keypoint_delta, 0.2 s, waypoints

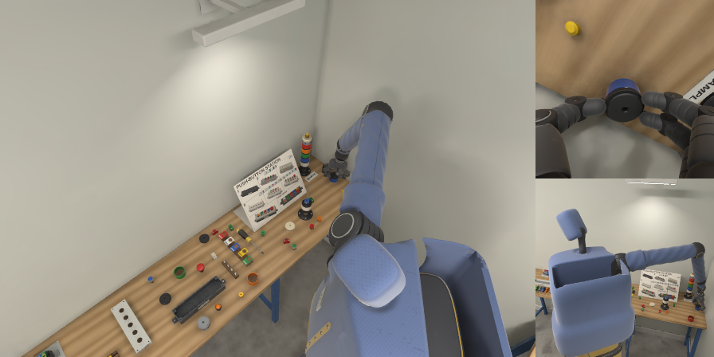R 394 1551 1397, -3 98 19, -97 -7 24, 45, tips 0 -36 160, 15 31 160, -15 32 160. Base. Camera 2386, -1 75 66, 100 1 0

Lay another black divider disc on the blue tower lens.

R501498499507500498495499502t500496505i500504501m500504502 B500500500
